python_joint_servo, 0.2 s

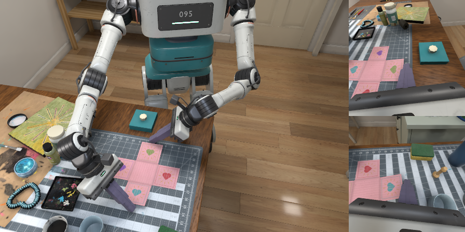R joints 57 22 -22 45 -120 78 -57, 692 -250 21, 34 47 -81, 81 -59 0, 0. L joints 45 1 -49 77 -110 77 -51, 441 -161 22, -14 -69 -71, -98 20 0, 0. Torso joints 270. Base. Camera 1038 -154 767, -69 8 -72, 13 99 -1
right.servo_j([1.002, 0.390, -0.377, 0.782, -2.096, 1.360, -0.995])
right.gripper.move(0.000)
left.servo_j([0.789, 0.024, -0.854, 1.345, -1.926, 1.352, -0.884])
left.gripper.move(0.000)
torso.move(0.270)
base.move(0.000, 0.000, 0.000)

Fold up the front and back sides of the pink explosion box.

right.servo_j([0.972, 0.403, -0.375, 0.837, -2.093, 1.368, -0.969])
left.servo_j([0.798, 0.015, -0.854, 1.320, -1.923, 1.348, -0.895])
